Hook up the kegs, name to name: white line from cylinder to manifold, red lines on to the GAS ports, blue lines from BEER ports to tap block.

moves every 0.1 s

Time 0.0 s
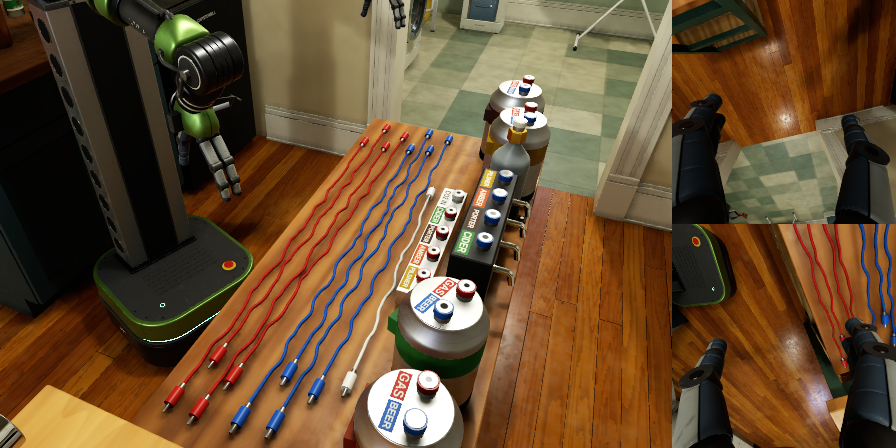C539 R445629444500600500571500429126t500425646i512574647m488574647e395543484 L539629661500600500429500571126t500575645i512426647m488426647e467570629

R497498501 L498499500
R496501498500503498500 L499502496498499497500
R494506493500508495500 L499508491495496493500
R489513486500514491500 L498515481490492487500
R485518479500521487500 L496519471486488482500
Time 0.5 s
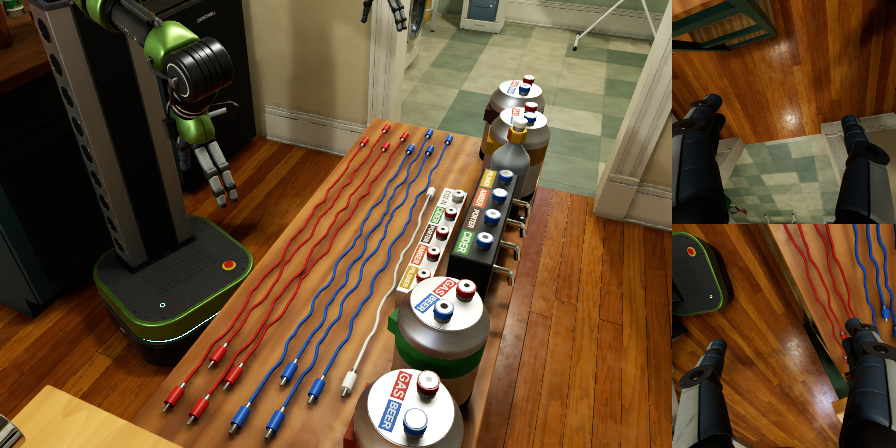C539 R444632441505600500564497423126t500425646i512574647m488574647e392545483 L539633658508599494426510567126t500575645i512426647m488426647e464572628

R480520475500526484500 L494519462482483480500
R475518474499529482500 L491516455479480480500
R469512478499529482500 L488511450477477482500
R463505484499529481500 L485506447476475484500
R457498490499529481500 L482500444475473487500
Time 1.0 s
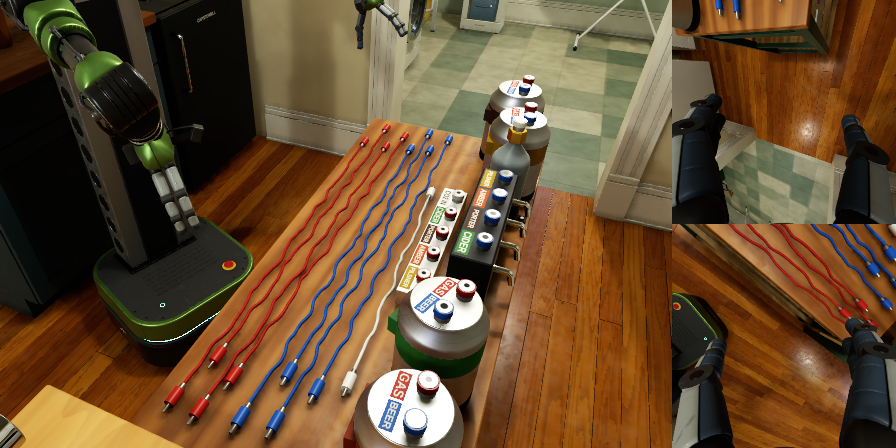C539 R434637432527596493528485405126t500425646i512574647m488574647e373564485 L536638639537589474418544536126t500575645i512426647m488426647e448582625

R451491495499529480500 L479495443475472490500
R447485499498529480500 L477490441474472493500
R443480502498529480500 L475485440474472496500
R440477505498529481500 L474480439473473499500
R438474507499529481500 L473476440472473503500
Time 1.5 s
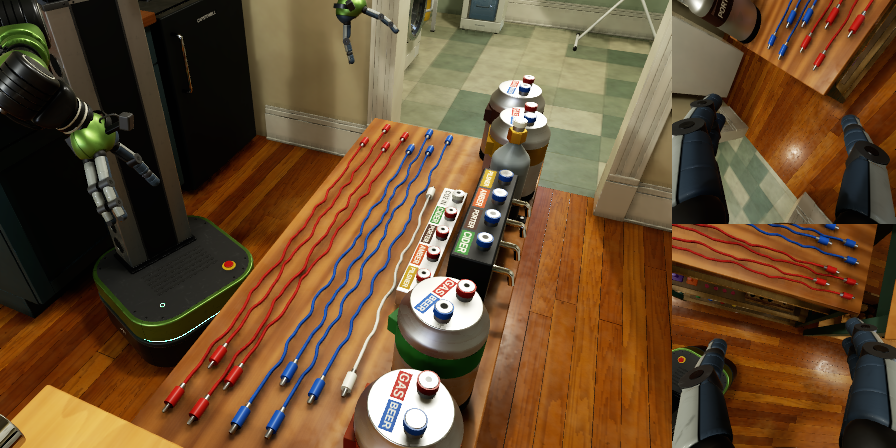C539 R413631431545586476485481403126t500425646i512574647m488574647e349583503 L528633616556575465417555487126t500575645i512426647m488426647e429589619

R437472508498529481500 L472472440471474506500
R437471509498529481500 L471469441471475508500
R437470510498530481500 L470467442471476509500
R437469511498530481500 L469465442471477510500
R438469511498529481500 L470464443471478511500
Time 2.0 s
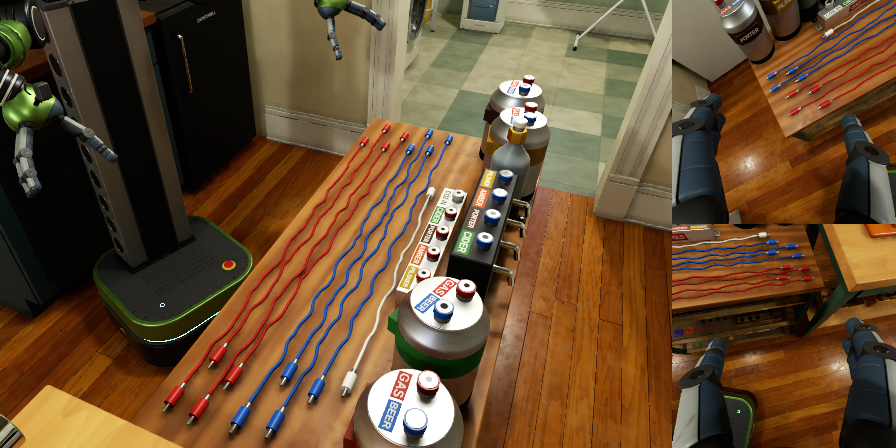C539 R389619434551573455444488418126t500425646i512574647m488574647e334590526 L517621593562567458425532442126t500575645i512426647m488426647e413591615

R440470511498528482500 L470464445471479512500
R446473510498525484500 L473467452474481511500
R455478508498521487500 L478472460478484510500
R469484506499515491500 L484480473484489507500
R482491503499509495500 L491489484
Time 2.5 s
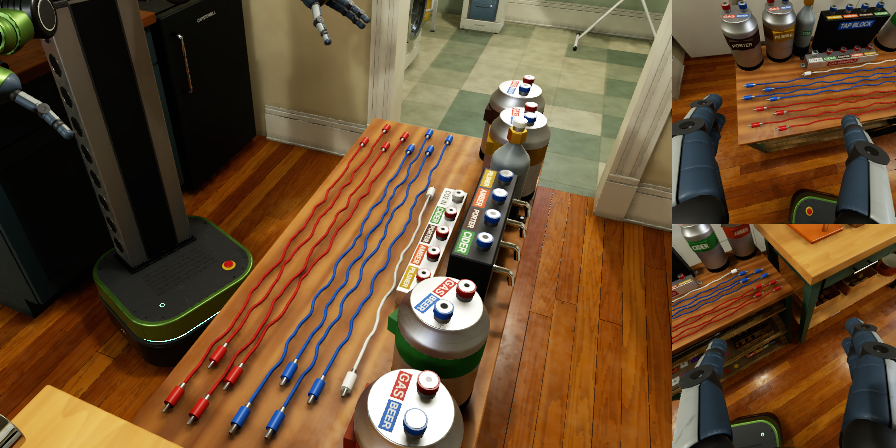C539 R372610437549563439422499437126t500425646i512574647m488574647e332590545 L509610577563563454438504421126t500575645i512426647m488426647e400590614

hold
R497499501 L499498498
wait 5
R499499501 L499499502
hold
hold
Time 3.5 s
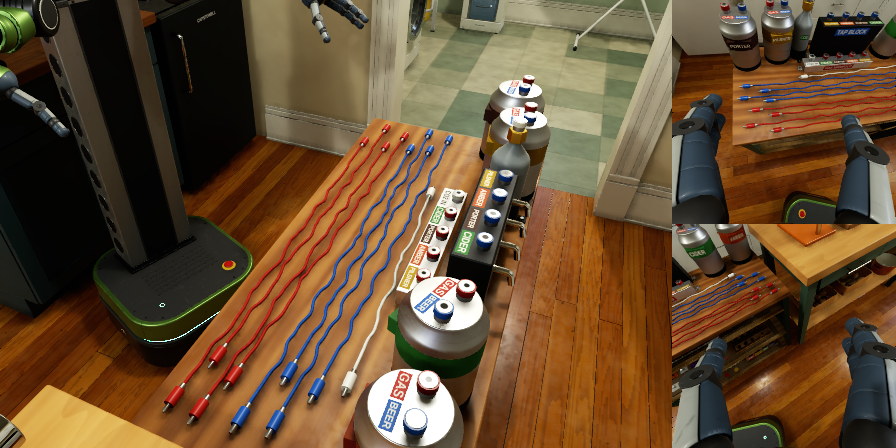C539 R370609437547562437420500440126t500425646i512574647m488574647e332590547 L508609575563561453440500420126t500575645i512426647m488426647e399590615

hold
B501499501
B506496505
B515490514
L499500498 B525483523
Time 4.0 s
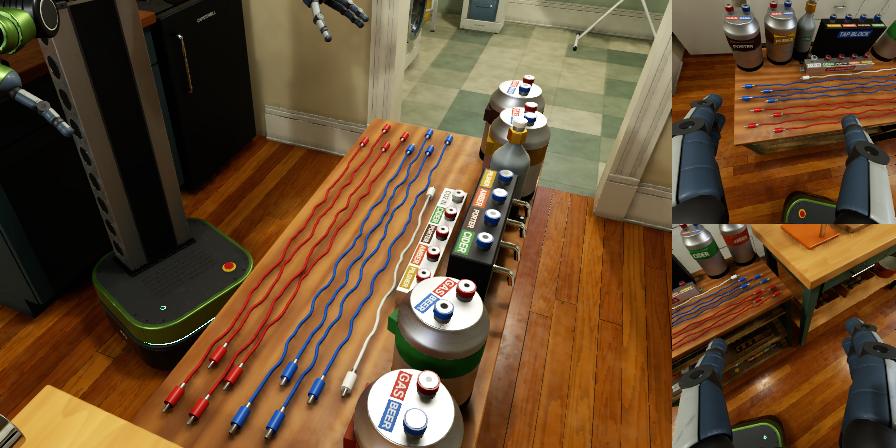C539 R374608435549561438422500438126t500425646i512574647m488574647e334590543 L509608576564561454442500419126t500575645i512426647m488426647e399590612

B534477532
B542472539
B549468544
R500501498 B554465548
B556464551
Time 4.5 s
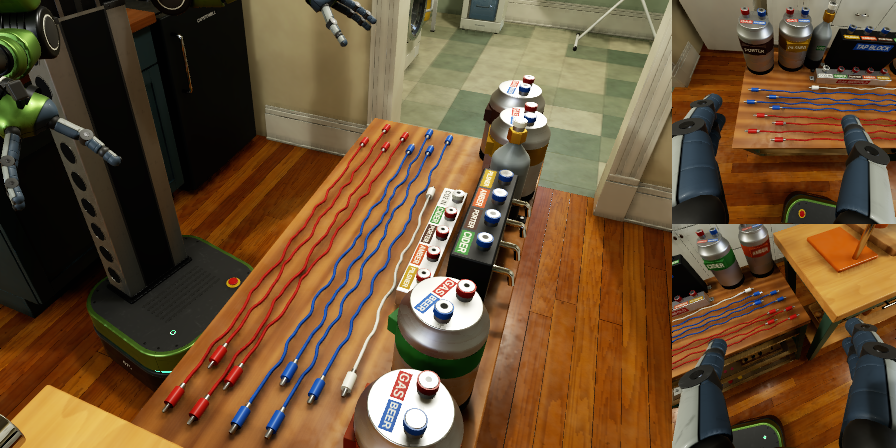C539 R405609409558561447432500426126t500425646i512574647m488574647e347590513 L516609569571561465455500411126t500575645i512426647m488426647e401590591

B555464551
B553465549
B549468545
B544472540
B536476533
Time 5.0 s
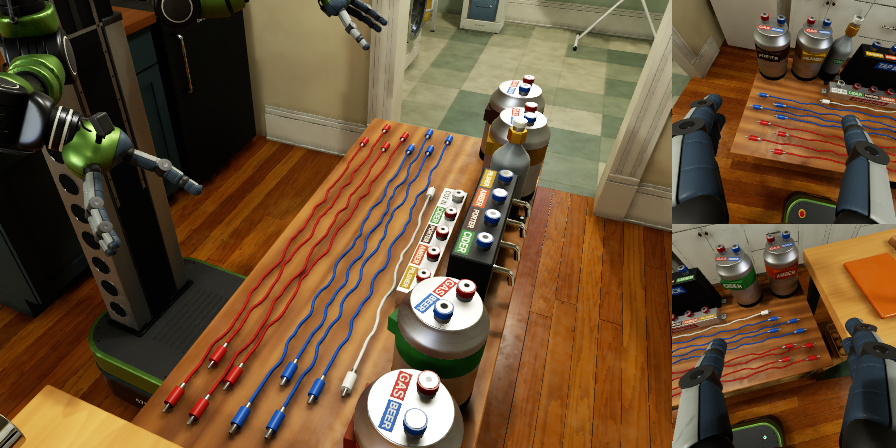C539 R443609389566562457446500416126t500425646i512574647m488574647e368590482 L526609565575562477471500404126t500575645i512426647m488426647e408590568

B527482525
B517488516
hold
hold
hold
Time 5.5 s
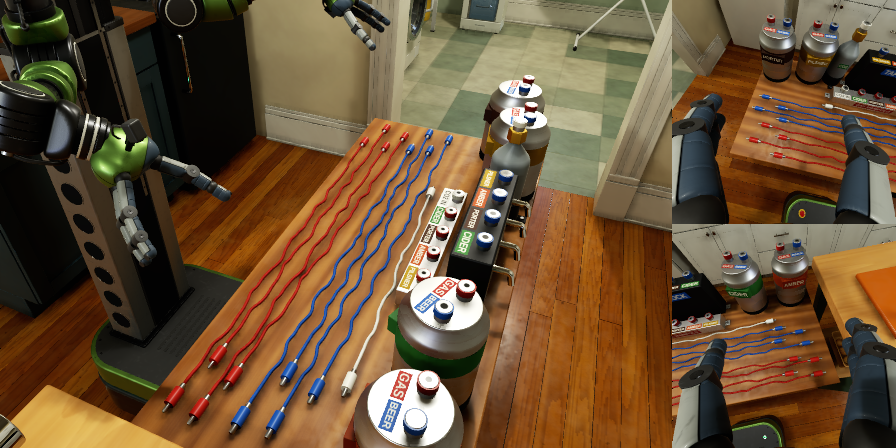C539 R451609386568561460449500414126t500425646i512574647m488574647e376590473 L527609566576561480475500403126t500575645i512426647m488426647e411590560

hold
hold
hold
hold
hold
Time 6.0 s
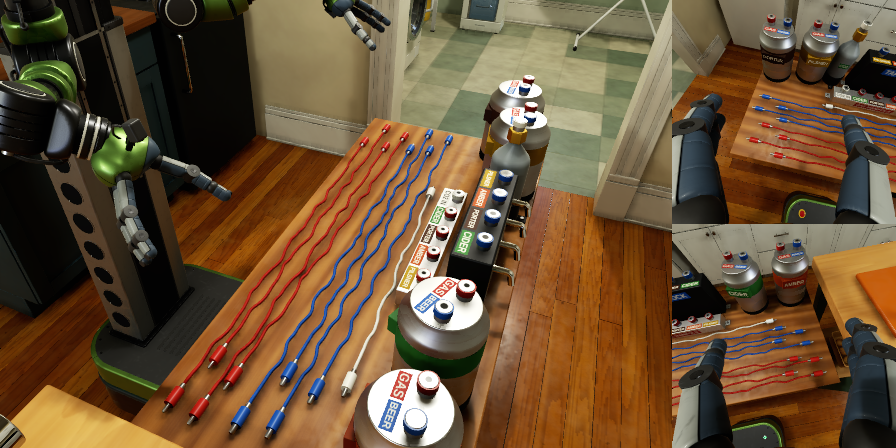C539 R452609386568562460449500414126t500425646i512574647m488574647e376590473 L528609565576562480475500403126t500575645i512426647m488426647e411590561

hold
L498499502
hold
hold
R500500500
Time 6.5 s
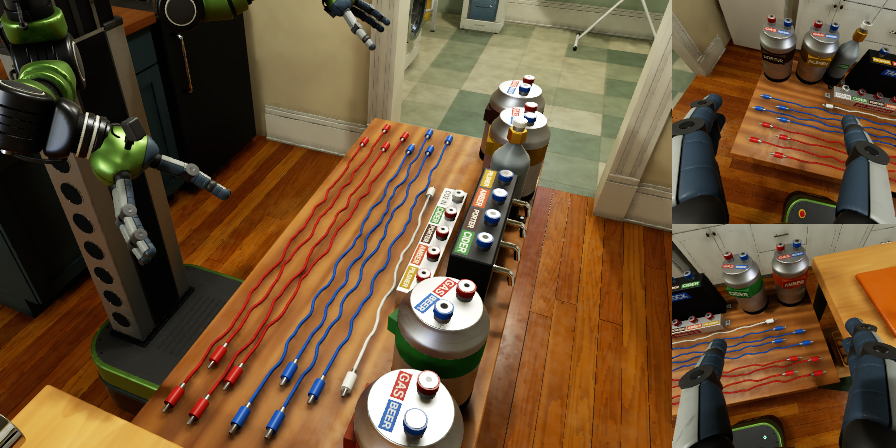C539 R452609386568561460449500414126t500425646i512574647m488574647e376590473 L528609566576561480474500403126t500575645i512426647m488426647e411590561

hold
B503500500
B514500499
B528499497
B540499496
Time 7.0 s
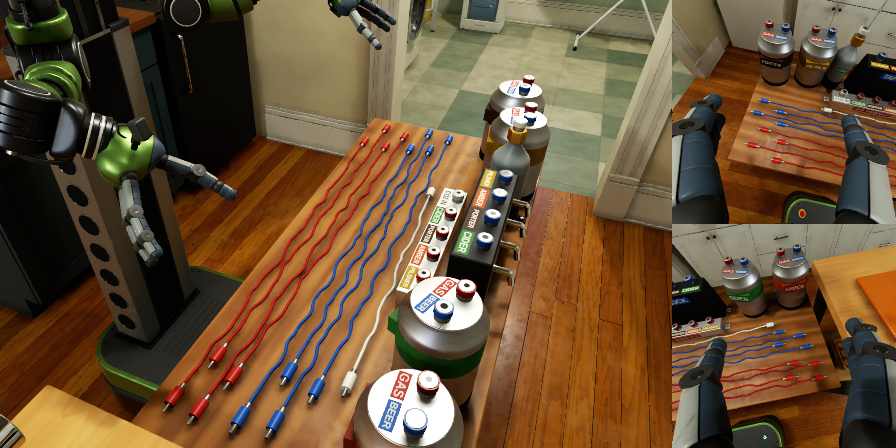C539 R456608383568561459448500414126t500425646i512574647m488574647e381590471 L533608563577561479474500403126t500575645i512426647m488426647e417590558

B546499496
B549499496
B545498496
B536499496
B522500498
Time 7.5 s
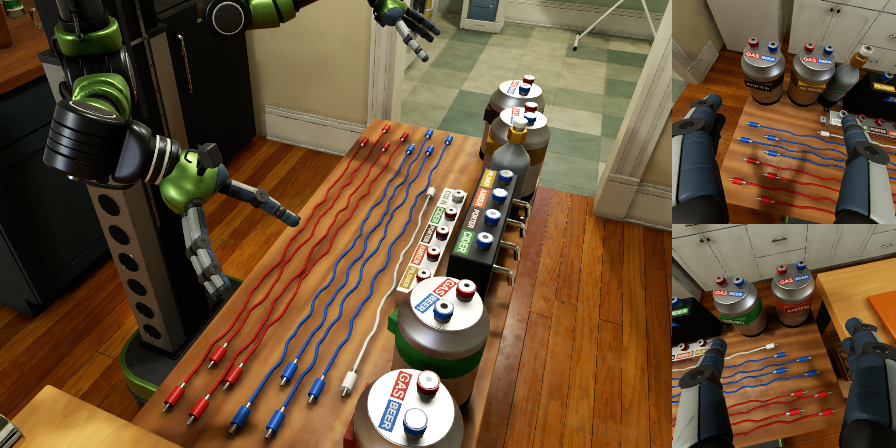C539 R477610372567562459447500415126t500425646i512574647m488574647e401590461 L556610550575562479473500404126t500575645i512426647m488426647e438590548

hold
hold
hold
hold
hold
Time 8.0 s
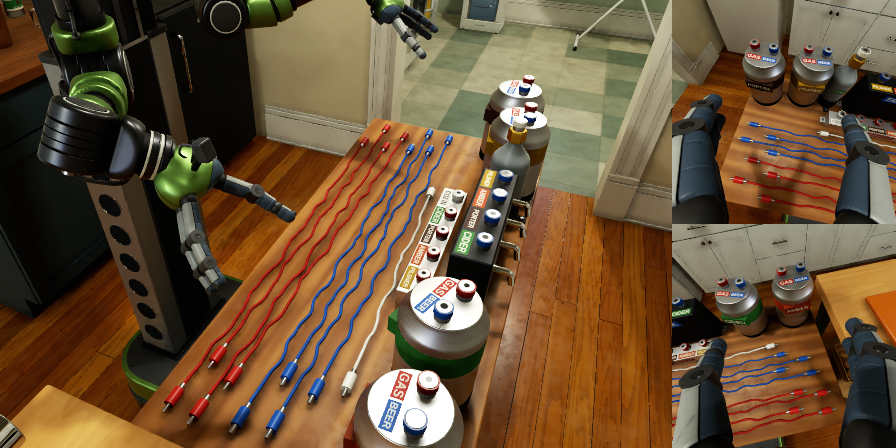C539 R476608372567561458447500415126t500425646i512574647m488574647e403590461 L555608551576561478473500404126t500575645i512426647m488426647e440590547

hold
hold
hold
hold
R499502501499498501500t500501500i500499500m500499500 L497501499502503500500t500498500i500502500m500502500
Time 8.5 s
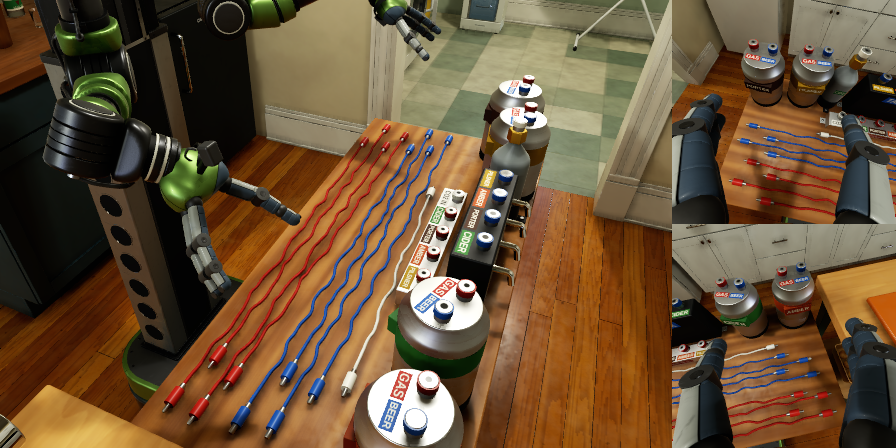C539 R477609372567561458447500415126t500425646i512574647m488574647e403590460 L556609550576561478473500404126t500575645i512426647m488426647e440590547

R503506501497495503500t500510500i500490500m500490500 L499505495504505500500t500490500i500510500m500510500
R507511500495491506500t500512500i500488500m500488500 L501509490507509501500t500488500i500512500m500512500
R509514500494488507500t500511500i500489500m500489500 L501513486509512501500t500489500i500511500m500511500
R510518500493485509500t500510499i500490499m500490499 L500515484511515501500t500489500i500511500m500511500
R511520501492483510500t500511500i500489500m500489500 L499517482513518501500t500489500i500511500m500511500
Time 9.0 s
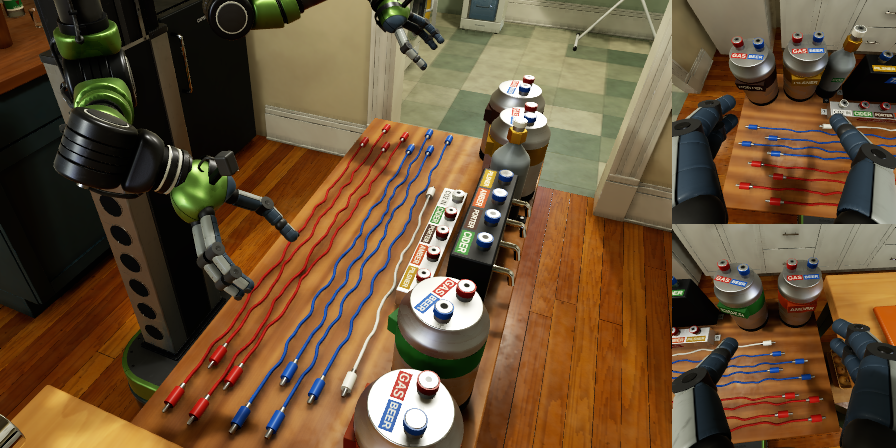C539 R480614372567564463460490409101t500440646i512558647m488558647e404591456 L557613545572565475459510409101t500560646i512442647m488442647e442590549

R512521501491481512500t500511500i500489500m500489500 L498518481514519501500t500489500i500511500m500511500
R512522501490481512500t500512500i500488500m500488500 L498519479515520501500t500489500i500511500m500511500
R513522501490480512500t500511500i500489500m500489500 L499520479515520502500t500489500i500511500m500511500
R513523501491480512500t500511500i500489500m500489500 L500520479515520502500t500489500i500511500m500511500
R514523501491480512500t500511500i500488500m500488500 L499520479515520502500t500489500i500511500m500511500
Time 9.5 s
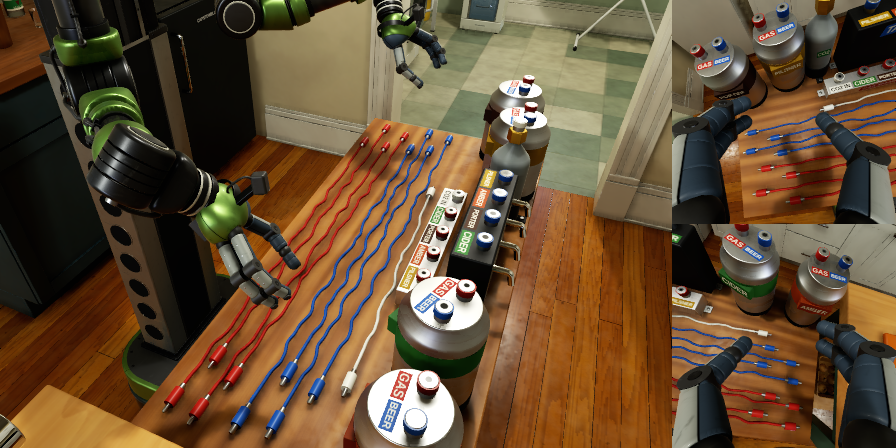C539 R486623372565571472488473404068t500457646i512542647m488542647e407591448 L556621537563571470437526427068t500543646i512458647m488458647e448591551

R513523501491481512500t500512500i500488500m500488500 L499519479515520501500t500489500i500512500m500512500
R513522501491481513500t500512500i500488500m500488500 L498520479515521501500t500488500i500512500m500512500
R513522501491480513500t500512500i500488500m500488500 L499519479514521501500t500488500i500512500m500512500
R513521501490480513500t500512500i500488500m500488500 L499520479514520502500t500487500i500513500m500513500
R513522501491480512500t500509498i500493499m500493499 L499520479515520502500t500495499i500504499m500504499
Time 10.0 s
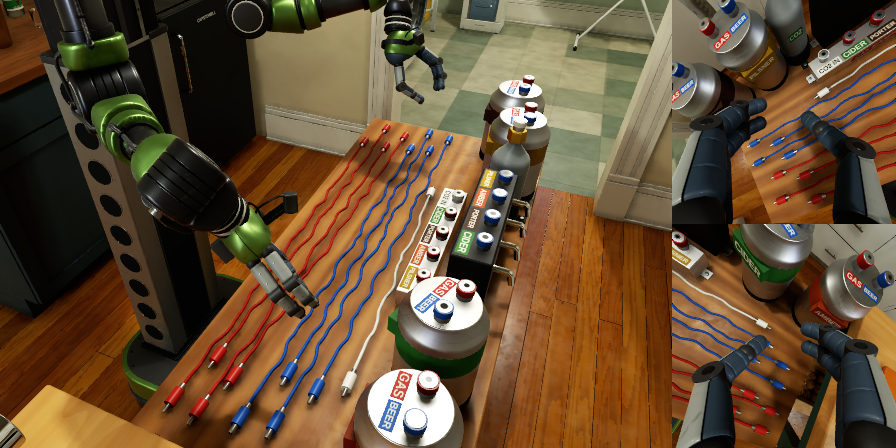C539 R491632372559578479518462409033t500474646i512525647m488525647e413590440 L556629529554578469420537453034t500526646i512475647m488475647e454591552

R513522502491480512500t500503500i500497500m500497500 L499520478515520501500t500485495i500512497m500512497
R513521502491480512500t500507498i500494499m500494499 L499520478515520501500t500495499i500504499m500504499
R513521502491480513500t500517494i500487496m500487496 L499520478515520500500t500486495i500511497m500511497
R513520502491480513500t500504499i500496499m500496499 L499521479515520500500t500504502i500499501m500499501
R513519502492480513500t500496502i500502501m500502501 L498521479514519500500
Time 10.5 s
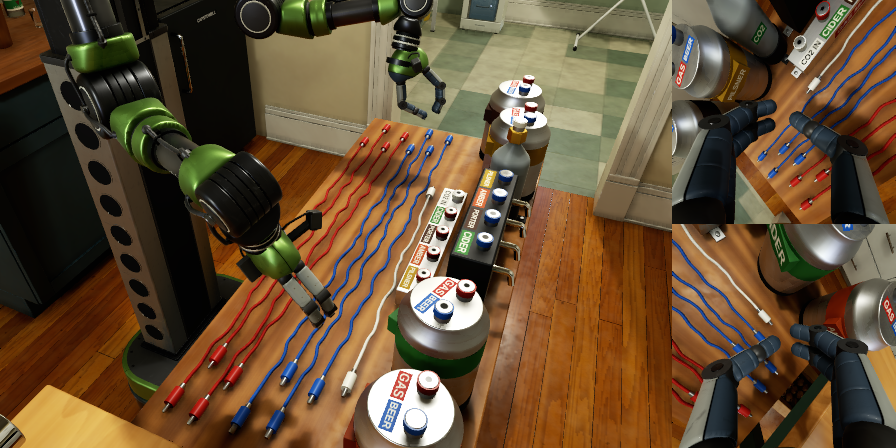C539 R496641373550585484548457424012t500486642i512515645m488515645e420588435 L556638520545585473411543485017t500516643i512483645m488483645e460590551

R512519502492480513500 L498521479514519500500
R512518502492480513500 L498520479514519500500
R512518503493480514500 L498520479515519500500
R512516503493481514500 L498519480514519501500
R512514504494482514500 L498518480514518501500
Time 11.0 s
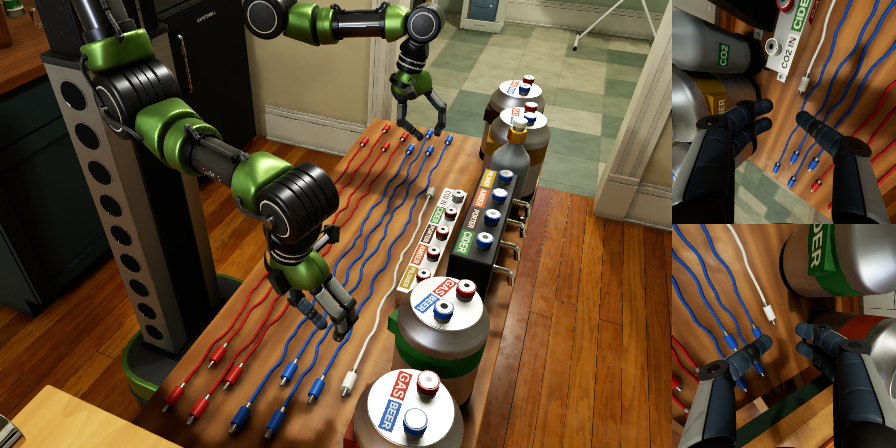C539 R501649374538592487574462444025t500478646i512521647m488521647e428586430 L555646512539590479411542517025t500522645i512480646m488480646e466589547

R511512505495483513500 L498517483512516501500
R510509505496485512500 L499515485510514500500
R508507505497489509500 L498513489508511500500
R505506504498492507500 L499510493506508500500
R503504503 L498507496
